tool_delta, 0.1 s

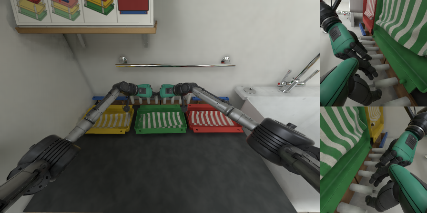R 32 431 557, -1 71 71, -100 -1 0, 30, tips 15 24 124, 24 69 126, 7 69 126, -10 40 66, -21 39 60. L -80 432 559, 1 71 71, -100 1 0, 30, tips 15 -24 124, 23 -69 126, 6 -70 126, -10 -40 66, -22 -39 60. Base. Head 0 33. Camera 511, 0 69 73, 100 0 0

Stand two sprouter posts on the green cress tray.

R499501508501500500501t500500500i500500500m499502500r500500500l501500499 L500499508499500501501t500500500m500498500r500501499l500499499 B500500500
